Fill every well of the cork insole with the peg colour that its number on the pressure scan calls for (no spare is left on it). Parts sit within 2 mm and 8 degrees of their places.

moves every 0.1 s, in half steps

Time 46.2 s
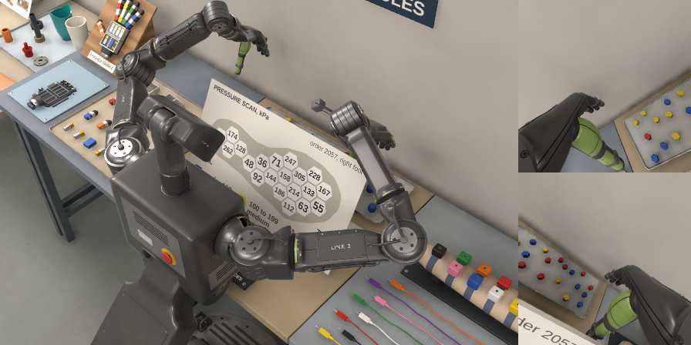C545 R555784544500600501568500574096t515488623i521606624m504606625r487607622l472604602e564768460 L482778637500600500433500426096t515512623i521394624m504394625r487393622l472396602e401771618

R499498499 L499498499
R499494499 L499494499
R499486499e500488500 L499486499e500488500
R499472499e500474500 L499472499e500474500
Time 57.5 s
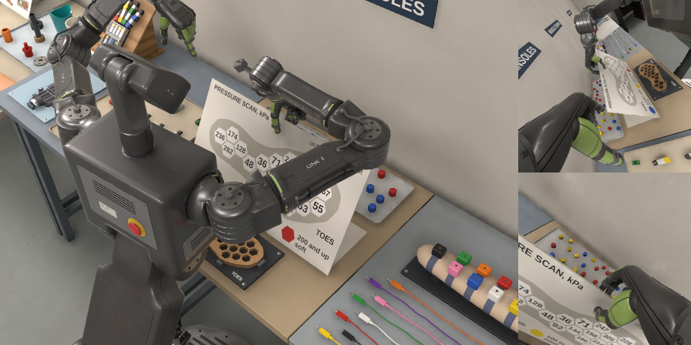C545 R504777565489598487567517572027t515525624i523568625m506566625r490540566l478539560e546732497 L435751618500600500416500554060t515506624i515405627m506456574r490459566l478461560e365743599

R498506494t500503500i500496500m500495500
Rt500503500i500496500m500495500
R500498497t499503500i500496500m500495500
Rt499503500i500496500m500495500
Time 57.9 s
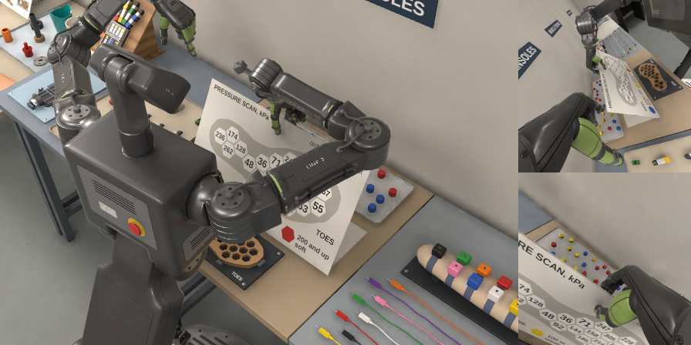C545 R504779565488598487567517572018t515528624i523563625m506560625r490540566l478539560e546733497 L435751618500600500416500554060t515506624i515405627m506456574r490459566l478461560e365743599

Rt500504500i500496500m500495500
Rt500504500i500495500m500495500
Rt500504500i500495500m500495500
Rt500504500i500495500m500495500
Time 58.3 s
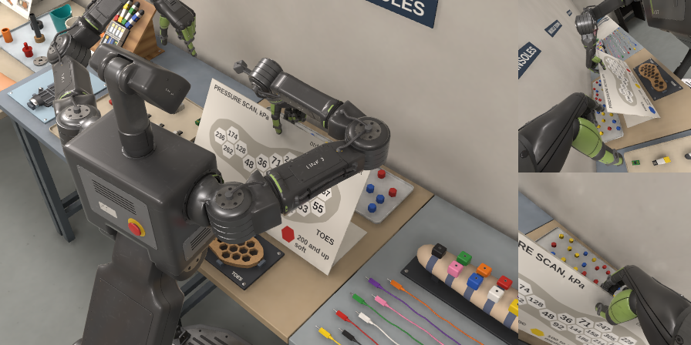C545 R504778565488598487567517572007t515533624i523557625m506553626r490540566l478539560e546733497 L435751618500600500416500554060t515506624i515405627m506456574r490459566l478461560e365743599

Rt500504500i500495500
Rt500499500i500495500
Rt500503499i500499499m500498499
Rt501511497i499497498m500495497r500500498l501500498
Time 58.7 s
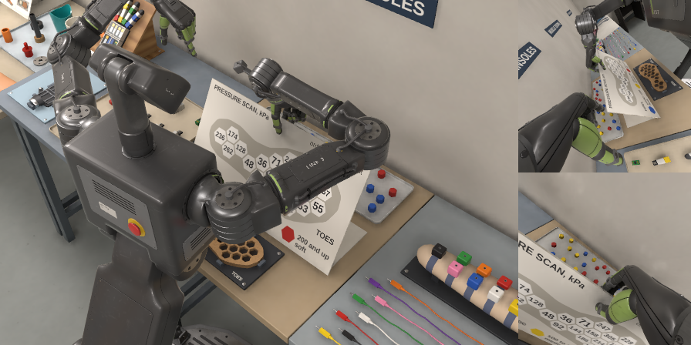C545 R504778565488598487567517572003t515533624i523552625m506551626r490540566l478539560e546733497 L435751618500600500416500554061t515506624i515405627m506456574r490459566l478461560e365743599

Rt502518494i499495497m499492495r500500497
R499498496t502519493i499494497m499491495l501500497
R497496492i499493498m499490495r500500497l501500497
R490492487t502517494r500500497
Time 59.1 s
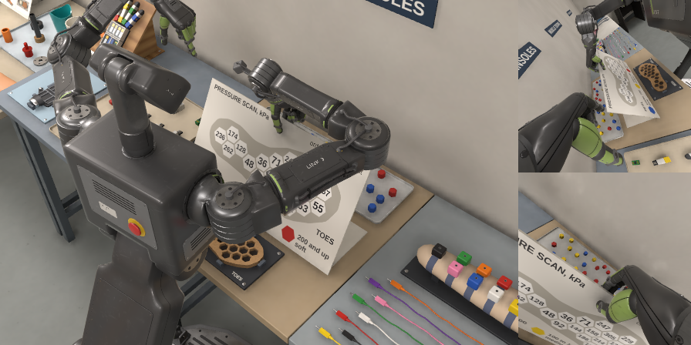C545 R503778565488598487567517572000t515537623i524552624m507551625r490540563l479539557e546733497 L435751618500600500416500554061t515506624i515405627m506456574r490459566l478461560e365743599

R481486479i498493497r500500497l501500497
R475482471r500500497
R472480464
R469478463r500501497l500500498
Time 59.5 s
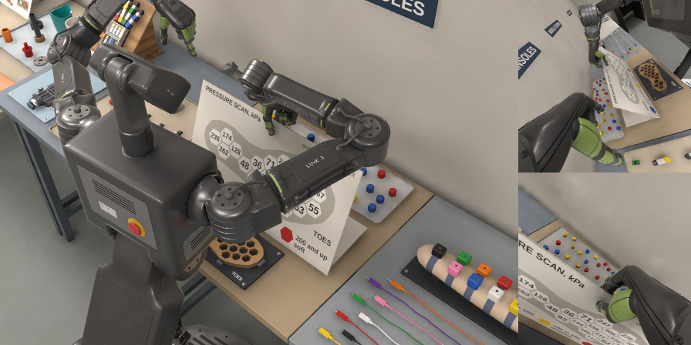C545 R497775559488599487567517572000t516537624i523551624m508550625r491540559l480539554e546731497 L435751618500600500416500554061t515506624i515405627m506456574r490459566l478461560e365743599

R470478465e496476501
R474478467e495464496
R479474473500498500500r499501499l500501499e494462495
R484468479
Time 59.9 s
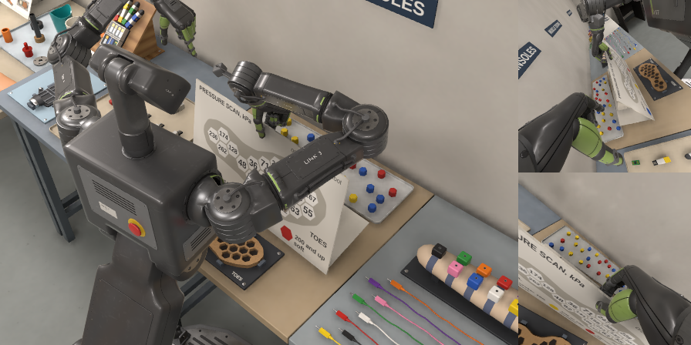C545 R492771553489599487566517573000t516536624i523551624m508550625r490541557l479539552e545724497 L435751618500600500416500554061t515506624i515405627m506456574r490459566l478461560e365743599

R490460487498498501500
R498452494i499494498r500501499l500501499e494466492
R500454497500498500500e495458486
R500460497500496500500e494466489
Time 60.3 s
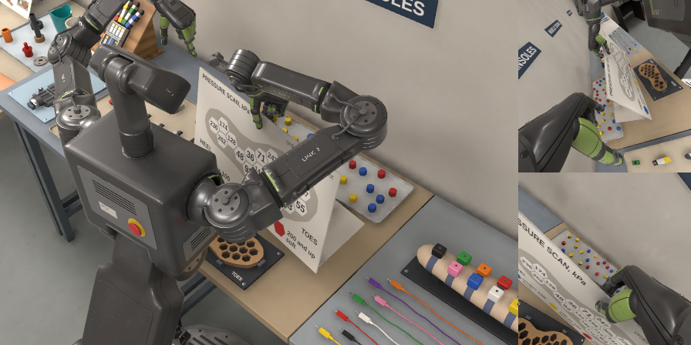C545 R491761552489598487565517574000t516536624i524551625m508549625r490542556l478541551e543717495 L435751618500600500416500554061t515506624i515405627m506456574r490459566l478461560e365743599

R500468497e497480492
R502476499
R502486496
hold
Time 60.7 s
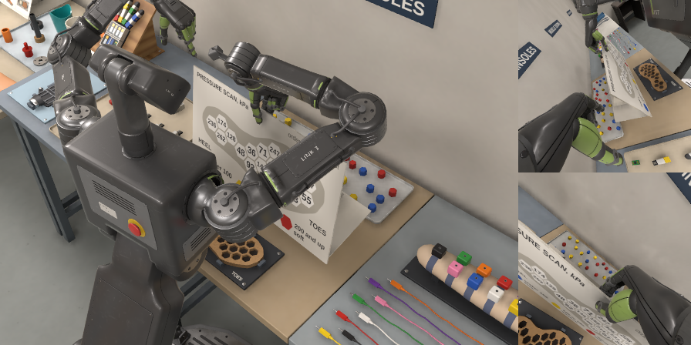C545 R491758552489598486564518574000t516536624i524551624m508549625r490542556l478541551e543714494 L435751618500600500416500554061t515506624i515405627m506456574r490459566l478461560e365743599

R500496497
hold
hold
R502490493
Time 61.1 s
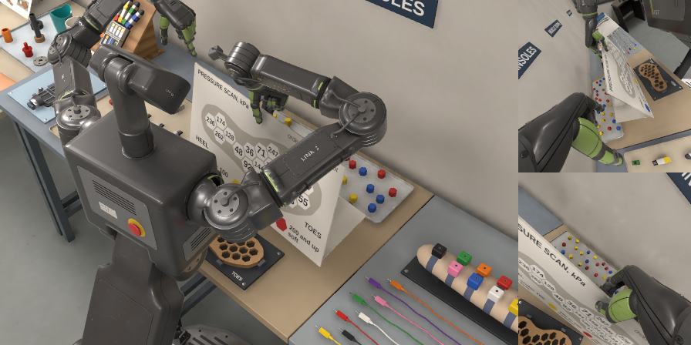C545 R491758552489598486564518574000t516536624i524551624m508549625r490542556l478541551e543714494 L435751618500600500416500554061t515506624i515405627m506456574r490459566l478461560e365743599

R507482490
R512474486
R515468483
R517458479500498500500e504476469
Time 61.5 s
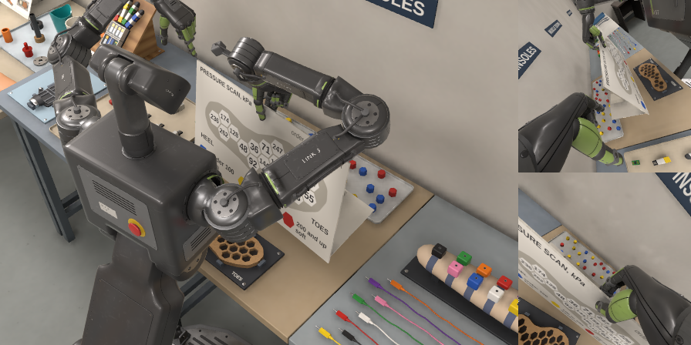C545 R494752549489598486564518575000t516536624i524551624m508549625r490542556l478541551e544712491 L435751618500600500416500554061t515506624i515405627m506456574r490459566l478461560e365743599

R520452477e502466460 L500498497
R527448469500498500500e508472451 L509506498500502500500
R535450460e514488446 L518516501
R548458451500498500500e521502436 L535530506500502500500
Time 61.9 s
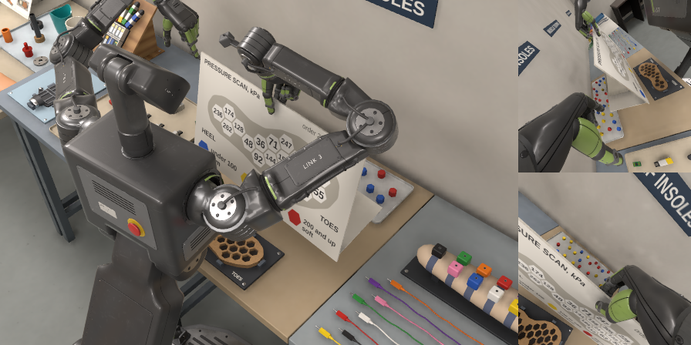C545 R499743544489598487563518575000t516536624i524551624m508549625r490542556l478541551e545707480 L436753619500600500416500555061t515506624i515405627m506456574r490459566l478461560e367744599

R558464440500496500500 L549542508500502500500
R568472430 L562554502500504500500
R574480423500498500500 L572562498
R575488420498496501500 L574564488500504500500
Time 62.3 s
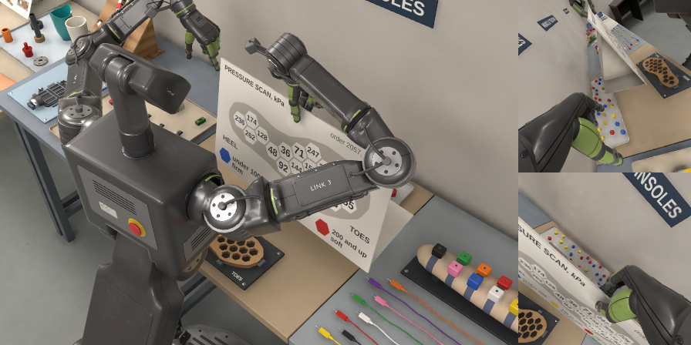C545 R514738530489598487562517577000t516536624i524551624m508549625r490542556l478541551e551712462 L449765620500600499417500556061t515506624i515405627m506456574r490459566l478461560e375748601

R575494420 L574562478502504499500e546522505
R573496421500498500500 L572560472502504499500
R571496422500496500500t499518493m498492496r500501499l500501500 L573558467502504499500
R566496429 L573558464500504500500
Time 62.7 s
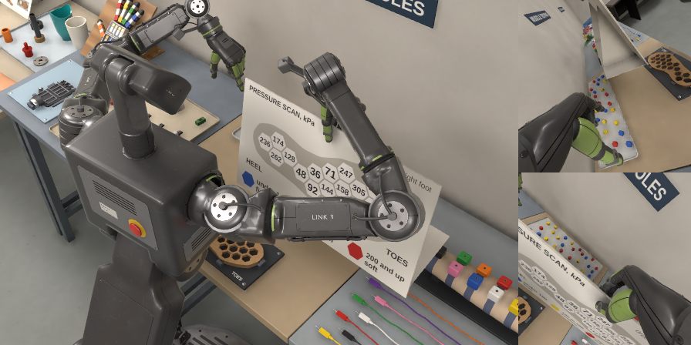C545 R532738510489598486559518579000t516536624i524551624m507549625r490543556l478541551e552723440 L468780614499600500420500559061t515506624i515405627m506456574r490459566l478461560e385754602

R561496435499498498500 L573558464500504500500
R556496442499498498500 L572558465502504499500
R550494447 L570558463500504497500
R541494455500498500500 L568558463e557522489
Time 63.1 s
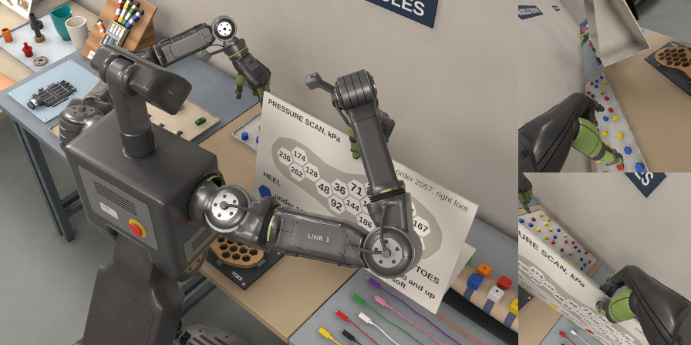C545 R545738498489598486559518579000t516536624i524551624m507549625r490543556l478542551e549731426 L485793606499600500421500562061t515506624i515405627m506456574r490459566l478461560e398760600

R534494462500498500500 L569558465502504499500
R528494468 L568558463502504499500
R523496474499498498500 L567560459500504500500
R515496481 L563560457500504500500
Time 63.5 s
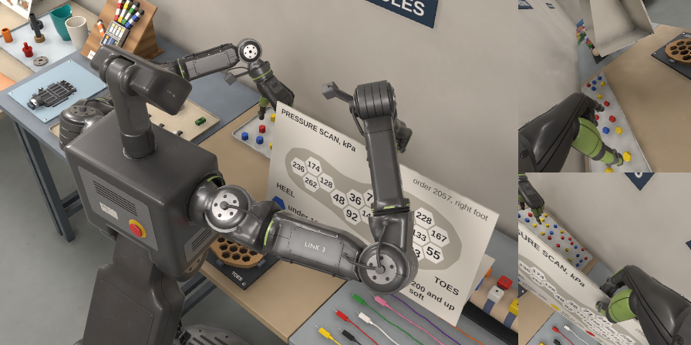C545 R552738491490598486557518580000t516536624i524551624m507549625r490543556l478542551e547734421 L500807598499600500423499564061t515506624i515405627m506456574r490459566l478461560e412765595

R509494485 L559562455500504497500
R502494493 L556562452500504497500
L553562451
L547554456502502499500
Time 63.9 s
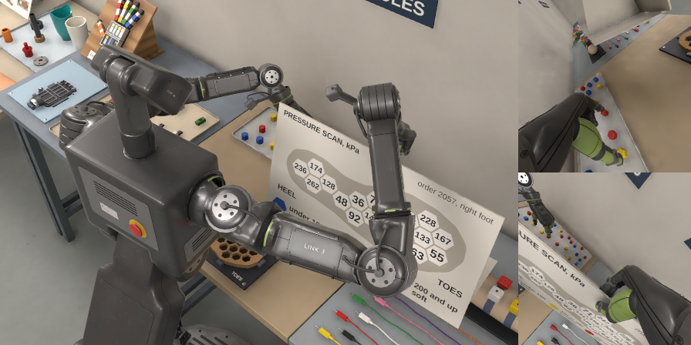C545 R553738490490598485557518580000t516536624i524551624m507549625r490543556l478542551e546735419 L513821588499600500425500566061t515506624i515405627m506456574r490459566l478461560e424771588

L536546462502504499500
L526532472
L515522481
L505510491
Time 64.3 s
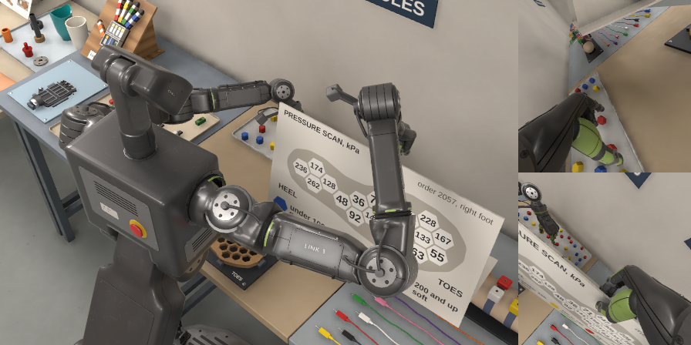C545 R553738490490598485557518580000t516536624i524551624m507549625r490543556l478542551e546735420 L519828582499600500426499567061t515506624i515405627m506456574r490459566l478461560e431774582

hold
hold
hold
hold
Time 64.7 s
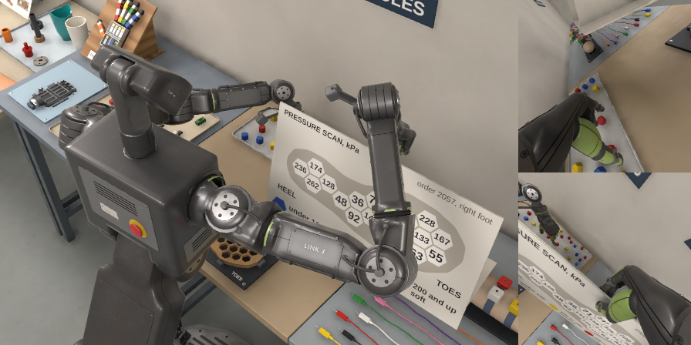C545 R553738490490598485557518580000t516536624i524551624m507549625r490543556l478542551e546735420 L519828582500600500426500567061t515506624i515405627m506456574r490459566l478461560e431774582

Rt501517494i498494497m498492495
R494496499 L496496501e502492503
R493494500 L494496502
hold
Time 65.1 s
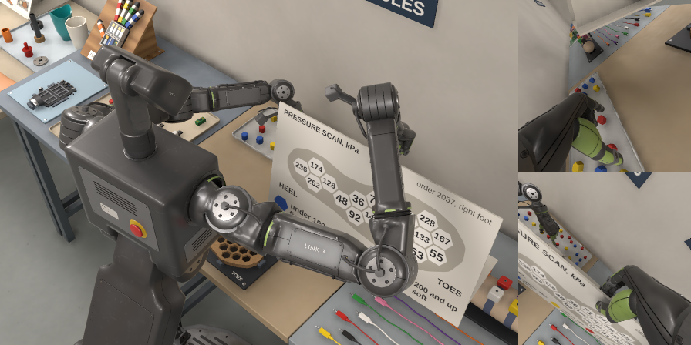C545 R553738490490598485557518580000t516536624i523551624m507549625r490543556l478542551e546735420 L519828583500600500426499567061t515506624i515405627m506456574r490459566l478461560e431773583

hold
hold
L494496499t500495500i500497499
L493496500t500488500i500505499
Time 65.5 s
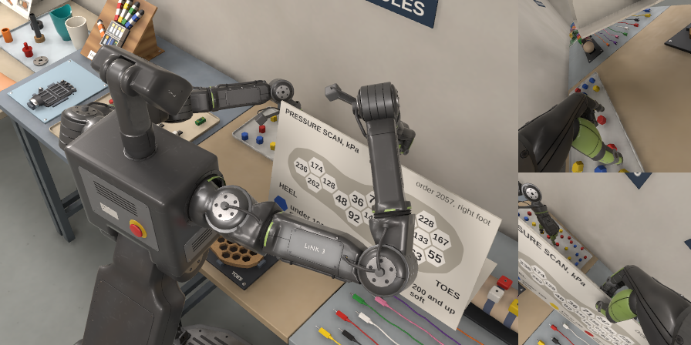C545 R553738490490598485557518580000t516536624i523551624m507549625r490543556l478542551e546735420 L519828583500600500426500567059t515505625i515405627m506456574r490459566l478461560e431773583

L492496503
L491494505t500489500
L491494505t500496500i500506499
L491494505t500496500i500508500
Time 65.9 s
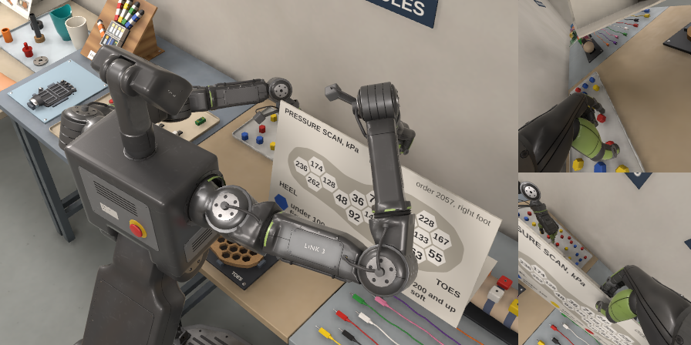C545 R553738490490598485557518580000t516536624i523551624m507549625r490543556l478542551e546735420 L517827584500600500426500567042t515492625i515413626m506456574r490459566l478461560e430773583

L492494503t500497500i500503500
L493494500i500503500
Lt500493500i500506500m500500499r500500499l500500499
Lt500499500i500502500m500501500r500501500l501500500
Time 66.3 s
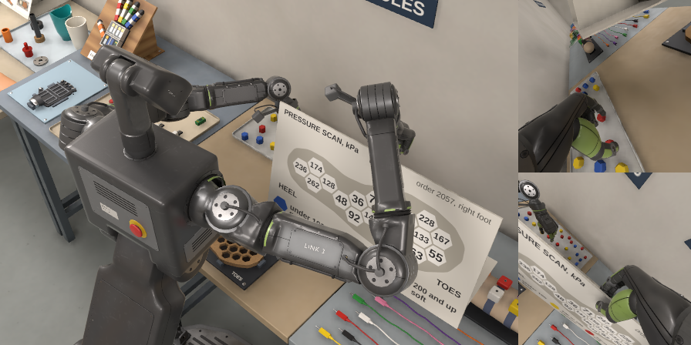C545 R553738490490598485557518580000t516536624i523551624m507549625r490543556l478542551e546735420 L517827584500600500426500567034t515487625i515419626m506456574r490459566l478461559e429773584

Lt500492499i500507499m500500499r500500499l501500499
L497498500t500502500i500498500m500500501r500500501l501500500
L497500500i500498500
L497508500
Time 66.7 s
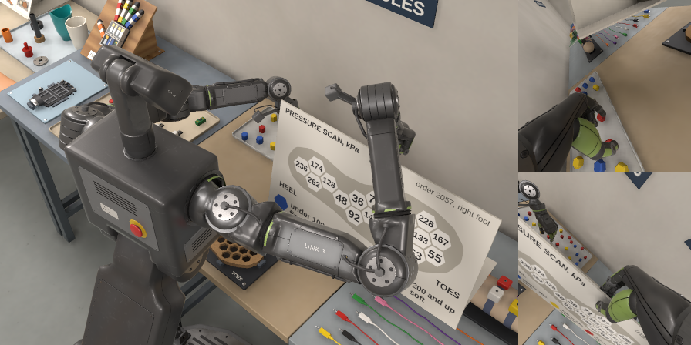C545 R553738490490598485557518580000t516536624i523551624m507549625r490543556l478542551e546735420 L517827584500600500426500567035t515487625i515419626m506456575r490460566l479461559e429773584

L498516501
L498526501
L497532500
L496530498
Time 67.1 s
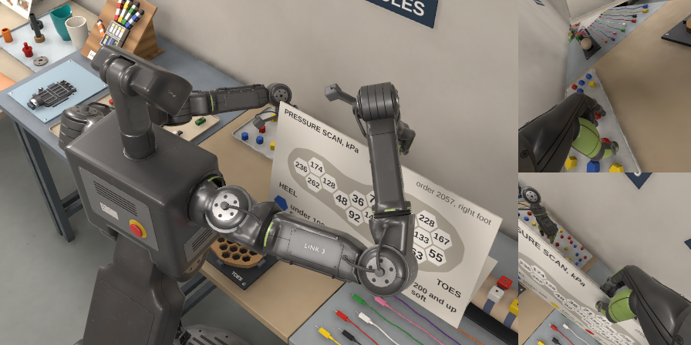C545 R553738490490598485557518580000t516536624i523551624m507549625r490543556l478542551e546735420 L517833585499600500426500567036t515488625i515418626m506456575r490460566l479461559e430775582

L497522500
L497516500
L496510498
L491504495
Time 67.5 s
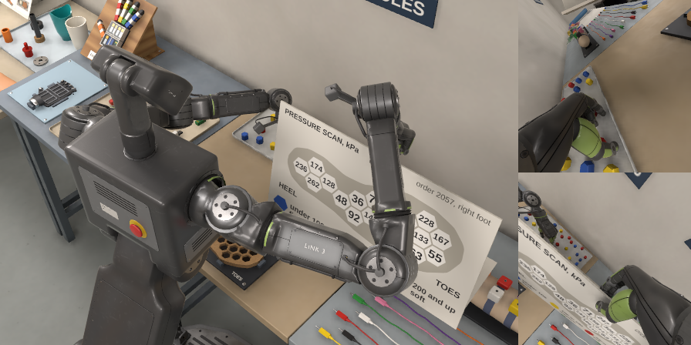C545 R553738490490598485557518580000t516536624i523551624m507549625r490543556l478542551e546735420 L517837584500600500426500567036t515488625i515418626m506456575r490460566l479461559e431777580

L486498488
Rt500517493m498493496 L478498481
R496496501 L472498474
R499496506 L461498462
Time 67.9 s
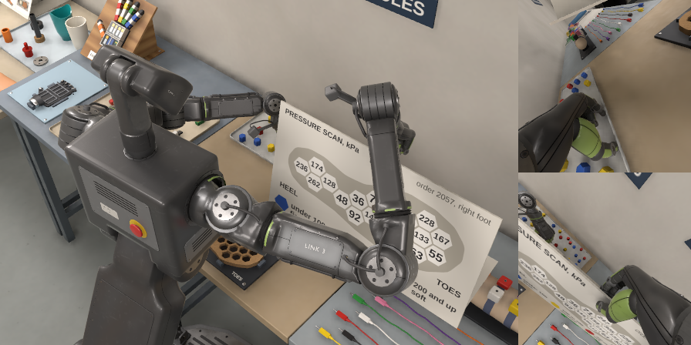C545 R553738490490598485557518580000t515536624i523551624m505550625r490543556l478542551e546735420 L513837581500600500426500567036t514488625i515418626m506456575r490460566l479461559e425779583

R504494512 L452498454t501501500e447514520
R510494520t500517494m501494497 L443498443497502500500e442514520
R515496526500500500500 L437498438
R521496534e509486521 L433498433
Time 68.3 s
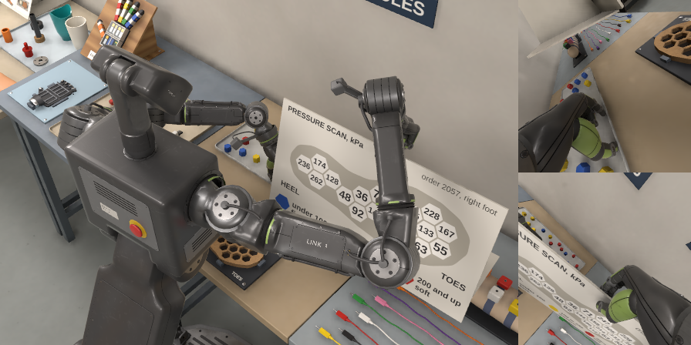C545 R556738494489598485557518580000t515537624i523551624m507550625r490543556l478542551e548734423 L502837569500600500426500568036t514488624i515418626m506456575r490460566l479461559e412783587

R526494540t500516494m499492496 L433498433
R531492547 L433498433498502501500i500499499
R534494554 L436496436
R539496564 L442498441500502500500t502501500
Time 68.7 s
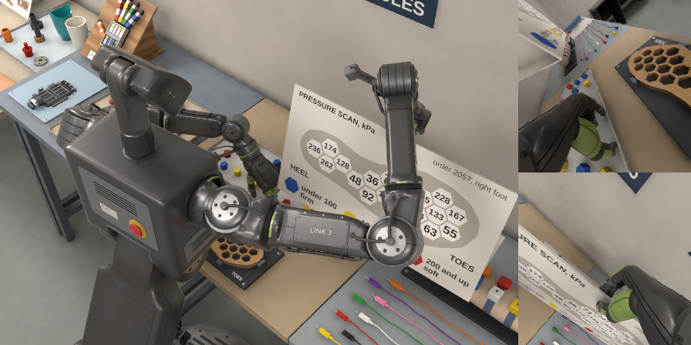C545 R564737506489598485557518580000t515537624i523551624m507550625r490543556l478542551e551730430 L487837553500600500427500568037t514489624i515418625m506456575r490460566l479461559e399786588

R542496571 L449498451
R538494582 L461498462
R529494594502502499500 L468498469
R507494601e507470581 L479498479i501500501
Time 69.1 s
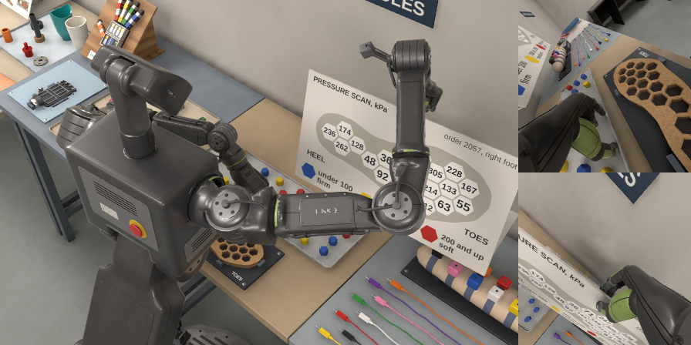C545 R572738522489598485558518580000t515537624i523551624m507550625r490543556l478542551e554726446 L480837546500600500427500569037t515489624i515417625m506456575r490460566l479461559e393788588

R484494601 L485498487
R461492593
R443494587
R430494579 L497488500500502500500t501500499
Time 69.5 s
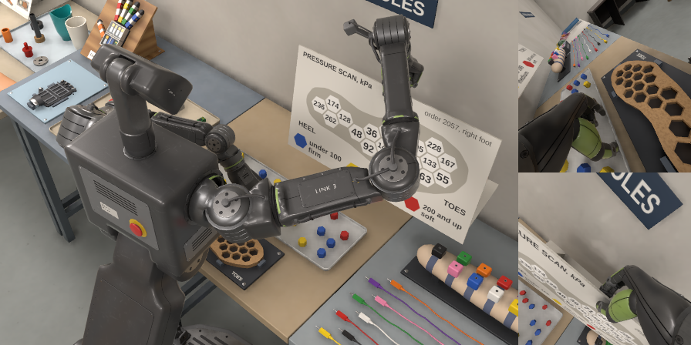C545 R564738546489598485558518579000t515537624i523551624m507550625r490543556l478542551e554720463 L478837545500600500427500569037t515489624i515417626m506456575r490460566l479461559e392788588

R425496573 L500474503
R422502570 L502450503i500501500
R420508569 L502436503t499500501
R423518567 L498454501
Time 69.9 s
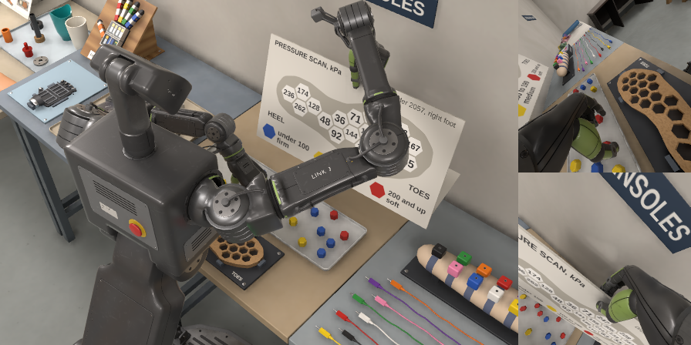C545 R547740562489598486558518580000t515537624i523551624m507550626r490543556l478542551e551718477 L479826545500600500428500569037t516489624i515418626m506456575r490460566l479461559e393784590

R427526566
R432532560500502500500 L497498500
R439536552
R450538543
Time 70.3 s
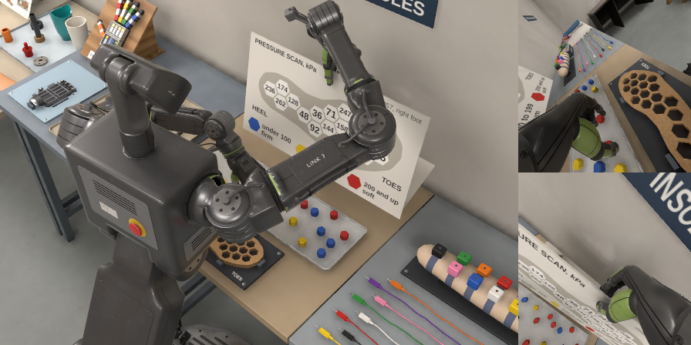C545 R534748575489598485559518579000t515537624i523551624m507550626r490543556l478542551e547718490 L479826546500600500428500569037t515489625i515418626m506456575r490460566l479461559e393783590

R457536536
R463534531
R468530527
R473524521
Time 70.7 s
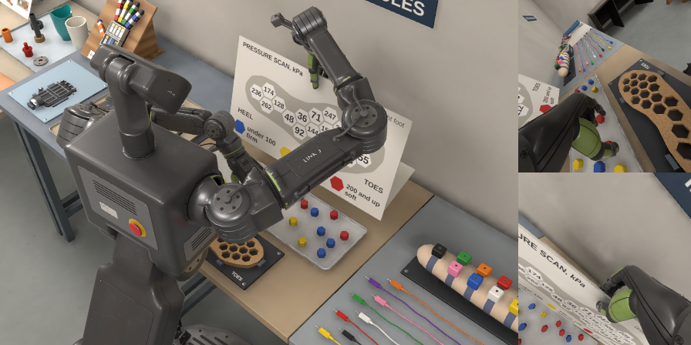C545 R527756581489598486559518579000t515537624i523551624m507550626r490543556l478542551e544721497 L479826546500600500428500569037t515489625i515418626m506456575r490460566l479461559e393783590

R478516517
R484512512
R488508507501500502500
R494502502
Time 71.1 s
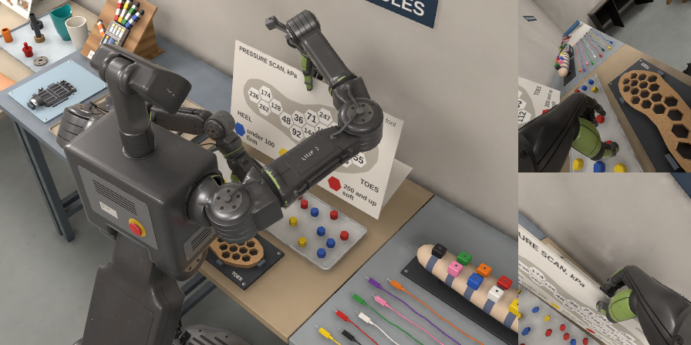C545 R523760585489598486559518579000t515537624i523551624m507550625r490543556l478542551e542723501 L479826546500600500428500569037t515489625i515418626m506456575r490460566l479461559e393783590

hold
hold
Rm498491495
hold
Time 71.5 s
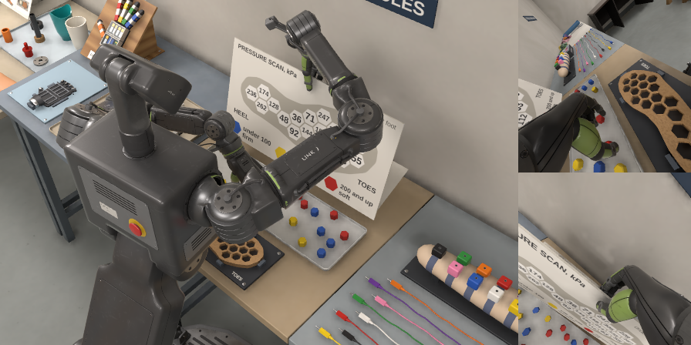C545 R523760585489598486558518579000t515537624i523551624m506550626r490543556l478542551e542723501 L479826546500600500428500569037t515489625i515418626m506456575r490460566l479461559e393783590

L500498497
R500494497t501516494m500492496
hold
Ri499493497m501494497
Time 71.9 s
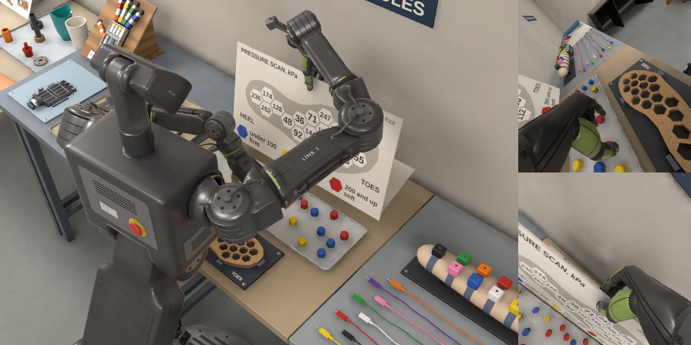C545 R523760585489598486558518579000t515537624i523552624m505550625r490543556l478542551e542723501 L479826545500600500428500569037t515489625i515418626m506456575r490460566l479461559e394783590

hold
hold
R501518502501502502500m500492496
R504540505502504503500e504518502
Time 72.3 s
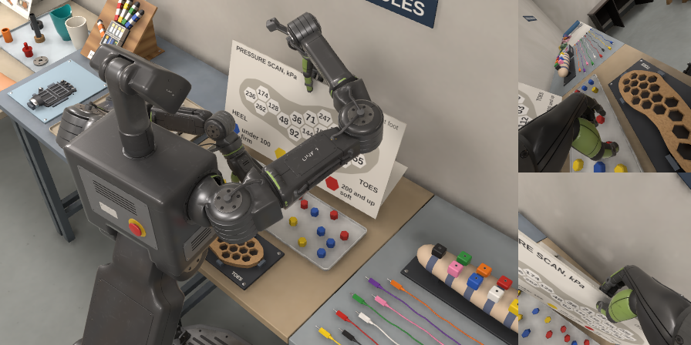C545 R524763585488598487559518579000t515537624i524551624m507550626r490543556l478542551e542724500 L479826545500600500428500569037t515489625i515418626m506456575r490460566l479461559e394783590

R502542503e504518499 L499500498
R500532500i498494498m498490495
R499524498 L499498498
R499516498
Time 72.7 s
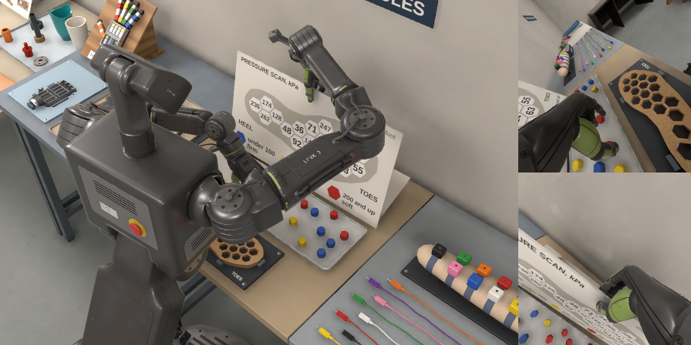C545 R524770586487598487560518578000t515536624i523551625m505550625r490543556l478542551e543727500 L479826545500600500428500569037t515489625i515418626m506456575r490460566l479461559e394784590

R501508502m500492496
R506502508
R517502519
R525506529
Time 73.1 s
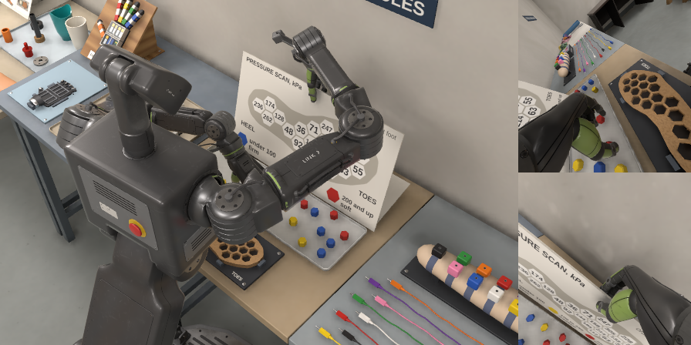C545 R527773589487598487560518578000t515536624i523551625m505550626r490543556l478542551e543729501 L479826545500600500428500569037t515489625i515418626m506456575r490460566l479461559e394784590

R531508534
R532510536
R533512533i498492496
R528512529
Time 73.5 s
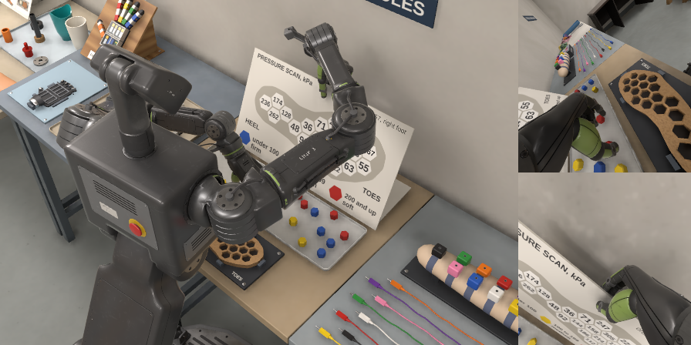C545 R535776597487598487560518578000t515537624i524551625m505550626r490543556l478542551e540731507 L479826545500600500428500569037t515489625i515418626m506456575r490460566l479461559e394784590

R521510521
R514506515
R505502506
R501498502
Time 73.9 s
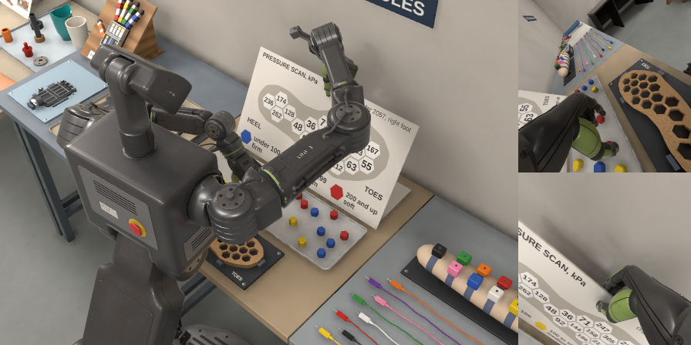C545 R537778600487598487560518578000t515537624i524552624m505550626r490543556l478542551e537732510 L479826545500600500428500569037t515489625i515418626m506456575r490460566l479461559e394784590

hold
hold
hold
R499498496t500508498i499496498m500496498 L499492498500494500500
R500498497t500499500i500499500m500499500 L499482498500490500500e499490506
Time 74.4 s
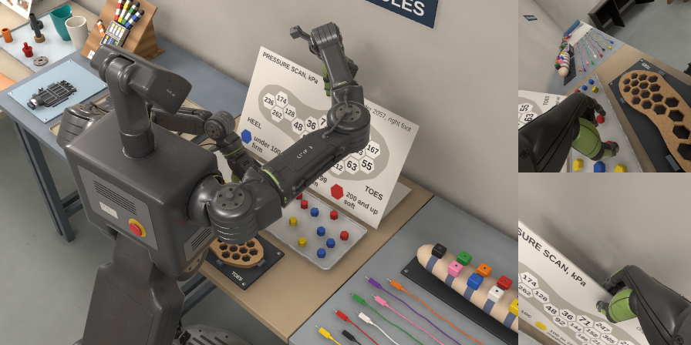C545 R538778600487598487560518578000t515537624i524552624m505550626r490543556l478542551e537732510 L479826545500600500427500569037t515489625i515418626m506456575r490460566l479461559e393784590

R500490500t500498500i500502500m500502500 L499472498500482500500
R501478502t500496500i500504500m500504500 L499462498500476500500
R504460505t500490500i500510500m499512499r500499502l500499501 L498452501500470500500
R505446504t500484500i502521500m500525498r500496503l501497503 L496448508500466500500
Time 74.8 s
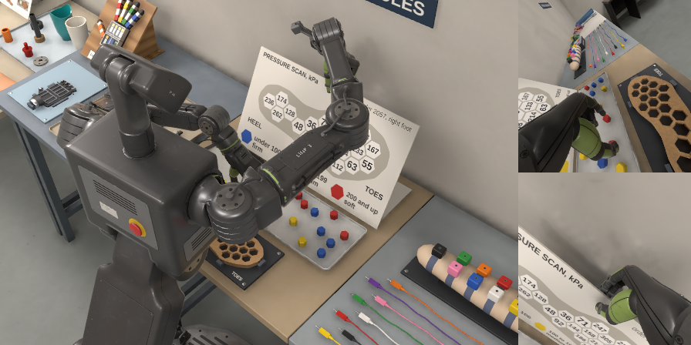C545 R538775601487598487560518578006t515533624i524556625m505554626r490543556l478542551e536730511 L479819545500600500418500557037t515489625i515418626m506456575r490460566l479461559e393781592

R498434497t500489500i501518499m500526498r500498506l500499504 L493452520500464500500
R489426489i499516499m501513499r500499504l500499503 L492454532500462500500
R486432485i498503500m501500500r500500503l500501504 L491462537501462502500
R488442484i499498501m501495501r500501504l501499504 L489468541501462502500
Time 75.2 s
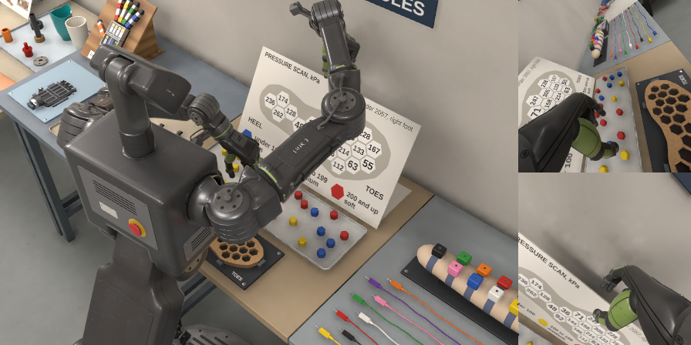C545 R537759600487598487560518578042t515521624i524578624m506577625r490540561l478540555e534723511 L477808552500600500404500528037t515489625i515418626m506456575r490460566l479461559e389778594

R490460487l501499504 L489472544500464500500
R494472492r500500503 L487476548500464500500
R496486495 L487476548500462500500
Rr500499501 L488476547501462502500
